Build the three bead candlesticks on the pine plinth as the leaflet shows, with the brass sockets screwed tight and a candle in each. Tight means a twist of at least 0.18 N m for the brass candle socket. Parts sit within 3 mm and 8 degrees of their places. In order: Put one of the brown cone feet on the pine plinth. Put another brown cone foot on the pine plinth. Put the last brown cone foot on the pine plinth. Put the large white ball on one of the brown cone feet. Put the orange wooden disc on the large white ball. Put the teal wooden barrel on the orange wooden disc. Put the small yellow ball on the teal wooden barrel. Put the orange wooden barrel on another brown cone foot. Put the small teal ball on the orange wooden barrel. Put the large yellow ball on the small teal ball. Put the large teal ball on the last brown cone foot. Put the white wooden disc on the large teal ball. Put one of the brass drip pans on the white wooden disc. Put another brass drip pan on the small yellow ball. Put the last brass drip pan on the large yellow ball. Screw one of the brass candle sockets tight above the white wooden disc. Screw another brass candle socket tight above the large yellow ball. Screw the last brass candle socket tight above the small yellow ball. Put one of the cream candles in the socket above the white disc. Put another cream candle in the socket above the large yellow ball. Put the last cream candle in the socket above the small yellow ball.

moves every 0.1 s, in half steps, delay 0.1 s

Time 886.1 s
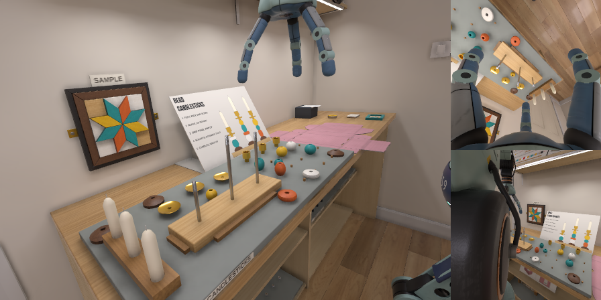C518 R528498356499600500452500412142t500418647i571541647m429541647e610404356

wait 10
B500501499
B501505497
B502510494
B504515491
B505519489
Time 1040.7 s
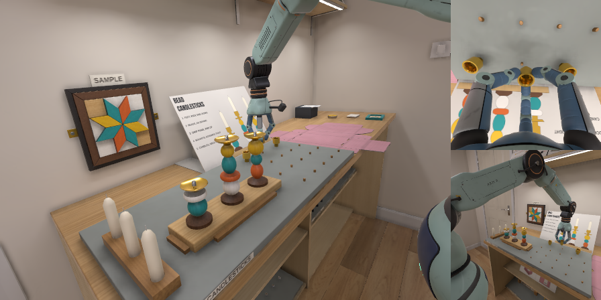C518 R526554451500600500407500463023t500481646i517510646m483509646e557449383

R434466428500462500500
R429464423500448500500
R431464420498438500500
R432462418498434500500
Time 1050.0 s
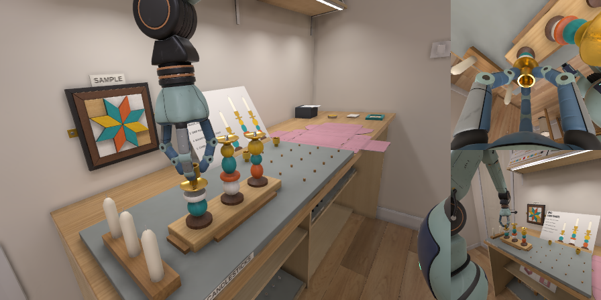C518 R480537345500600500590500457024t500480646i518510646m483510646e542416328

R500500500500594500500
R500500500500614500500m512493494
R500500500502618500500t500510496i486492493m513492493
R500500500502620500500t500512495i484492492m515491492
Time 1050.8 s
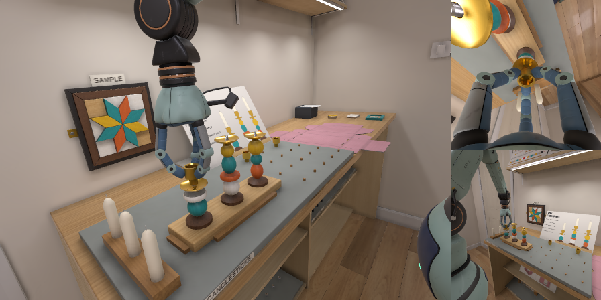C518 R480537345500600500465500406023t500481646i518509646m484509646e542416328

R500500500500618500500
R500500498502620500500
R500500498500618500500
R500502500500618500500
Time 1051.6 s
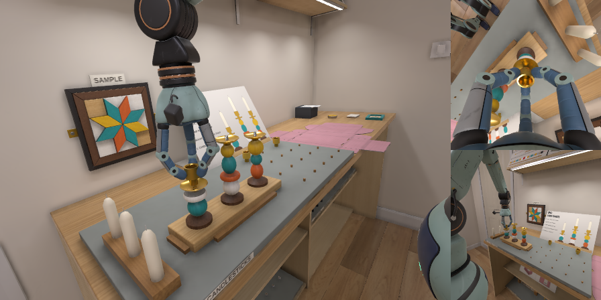C518 R480537345500600500416500554023t500480646i517509646m483509646e542416328

R498502498502618500500
R498500498500618500500
R498500500500618500500
R498502500500618500500
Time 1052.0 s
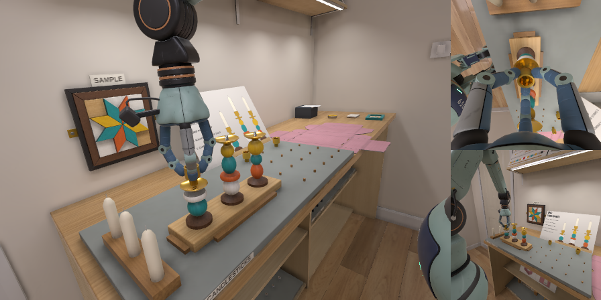C518 R480537345500600500489500599023t500481646i516510646m483509646e542416328

R498502500500616500500
R498500500500618500500
R498500500502618500500
R498502500502618500500
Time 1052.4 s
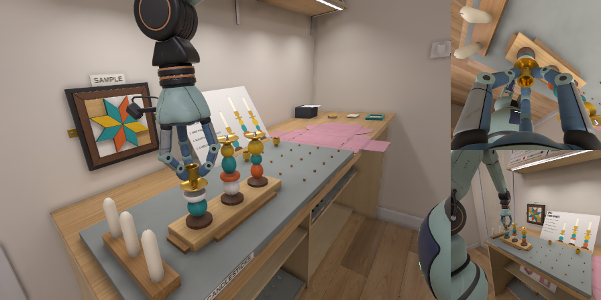C518 R480537345500600500571500570023t500481646i517510646m483509646e542416329

R498502500500610500500t500509496i489493494m513493494
R500500500500568500500t500503499i496497498m504497498
R500498500500526500500t500499500i501500500m499500500
Rt500497500i502502500m497501500
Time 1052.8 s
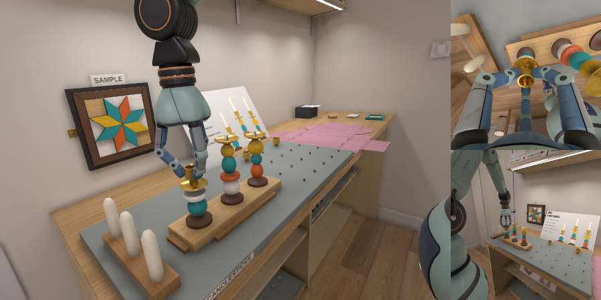C518 R480537345500600500600500505023t500481646i517510647m483510646e542416328

R500498500500492500500t500496500i503502500m496502500
R500498500500450500500
R500500500500404500500
R500500500500384500500t500499500
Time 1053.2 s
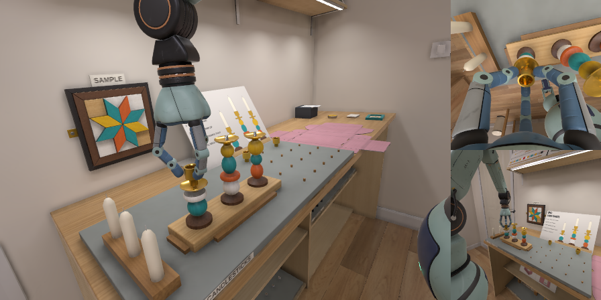C518 R480536345500600500598500518031t500477646i520512647m479511647e542416328

R500500500500382500500t500499500
R500500500498384500500
R500500500498384500500i501500500
R498500500500384500500
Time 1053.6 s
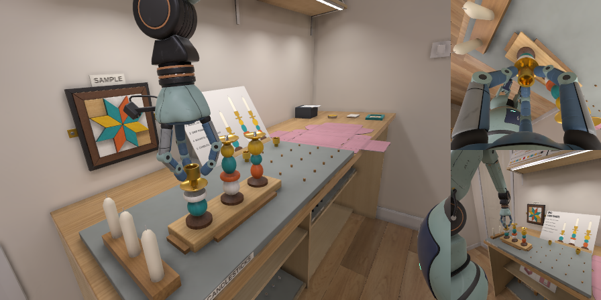C518 R480537345500600500548500588033t500476646i521512647m478512647e542416328

R500500500500380500500
R500500500498380500500
R500500500498380500500
R500500500500384500500
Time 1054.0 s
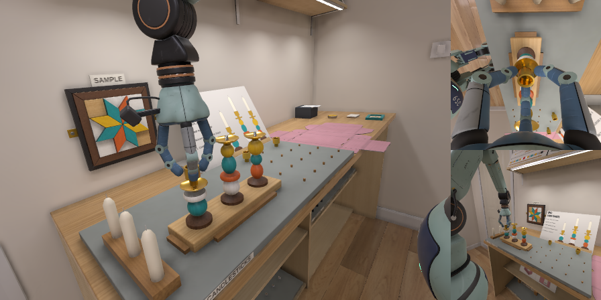C518 R480536345500600500461500592034t500475646i522512647m478512647e542416328

R500500500500382500500
R500500500498382500500
R500500500498382500500
R500500500500382500500
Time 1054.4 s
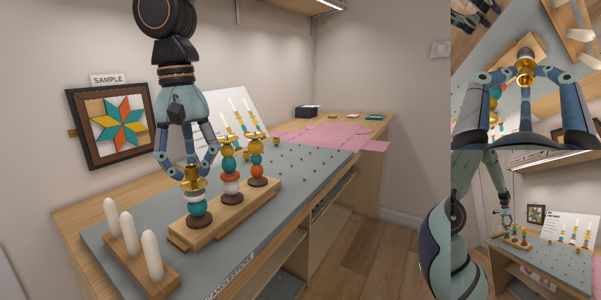C518 R480536345500600500404500528034t500475646i522512647m478512647e542416328

R500500500500380500500
R500500500498384500500
R500500500498382500500
R500500500500380500500
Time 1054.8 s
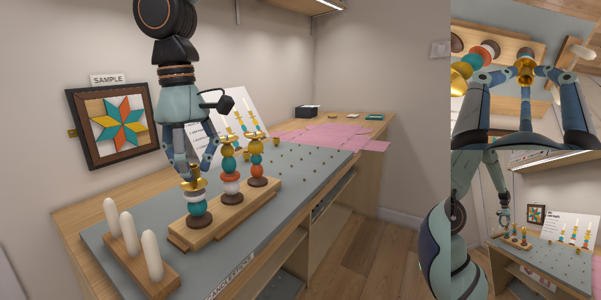C518 R480536345500600500417500444034t500475646i522512647m478512647e542416328

R500500500500382502500
R500500500500382502500
R500500500500382500500
R500500500500382500500
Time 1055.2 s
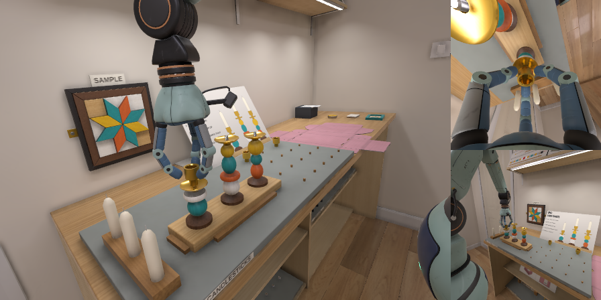C518 R480536345499600500493500400034t500475646i522512647m478512647e543416328

R500500500500380500500
R500500500500380500500
R500500500498392500500t500505500i495498500m505498500
R500502500498432500500
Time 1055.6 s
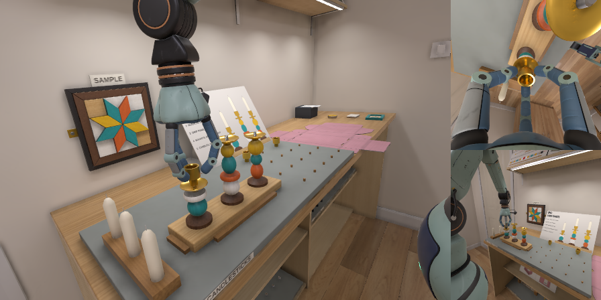C518 R480536345500600500573500432034t500475646i522512647m478512647e542416328

R500502500500476500500i495497500m505498500
R500502500t500505500i499499500m505497500
Rt500502499i496497498m504498498
Rt500507497i489494495m510494495
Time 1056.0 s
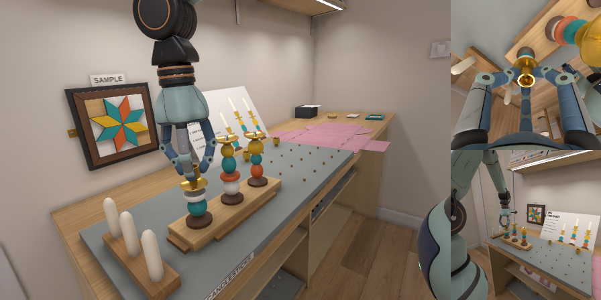C518 R480537345500600500591500458025t500480647i519511647m483510647e542416328

Rt500511494i483490491m515491491
R500500500500508500500t500509496i487493494m511494494
R500500500500550500500i488493494
R500500500500594500500
R500500500502614500500m511493494
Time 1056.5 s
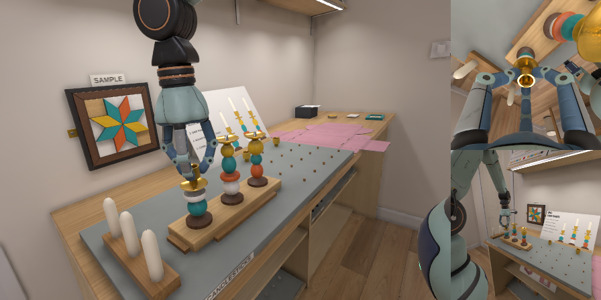C518 R480537345500600500583500444023t500481646i518510647m484510646e542416328

R500500500502616500500t500510495i485492492m513492493
R500502500500618500500t500511495i484491491m514491492
R500502500500620500500t500512495i483491491m515491492
R500500500500618500500
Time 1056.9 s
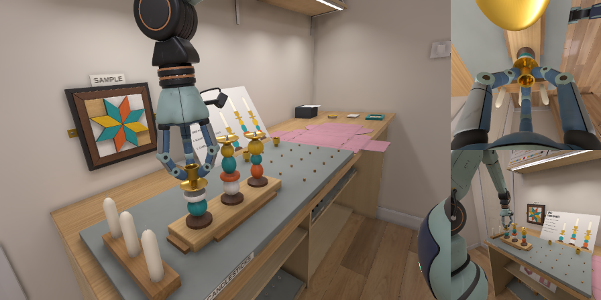C518 R480537345500600500509500400023t500481646i517510646m484509646e542416328

R500500500500618498500
R500502500500618498500
R500502498500618500500
R500500498502618500500
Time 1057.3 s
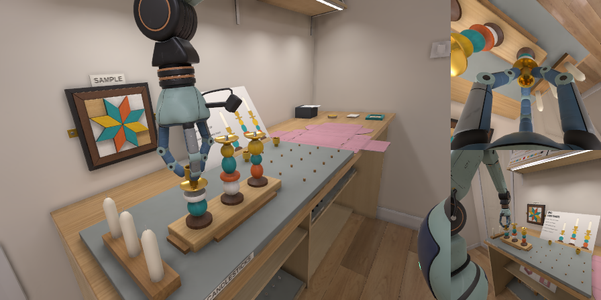C518 R480537345500600500428500430023t500481646i517509646m484509646e542416329

R500500500500620500500
R500502498500618500500
R500500498500620500500
R500500498500618500500
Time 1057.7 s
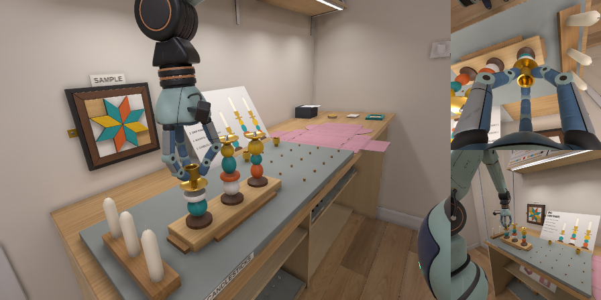C518 R480537345500600500401500513023t500480646i517509646m483509646e542416328

R498502500500620500500
R498502498500618500500
R498500498500618500500
R498500498502618500500
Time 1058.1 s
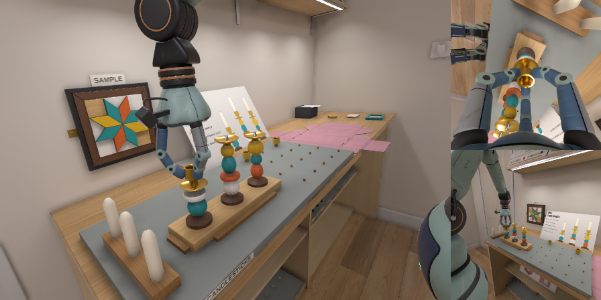C518 R480537345500600500447500585023t500481646i517510646m483509646e542416329

R498502500502620500500
R498502500500620500500
R498500500500618500500
R498500500500618500500
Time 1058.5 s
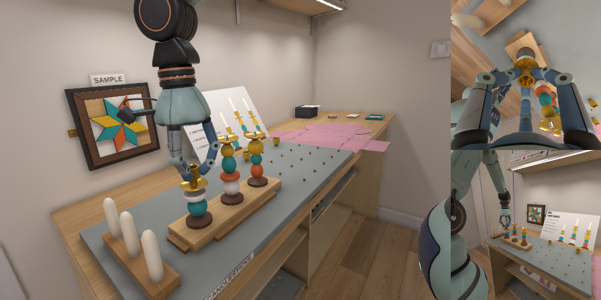C518 R480537345500600500534500594023t500481646i517510646m483509646e542416329

R498502500502618500500
R498502500502620500500
R498500500500612500500t500509496i489493494m512493494
R500500500500568500500t500503498i496497498m504497498
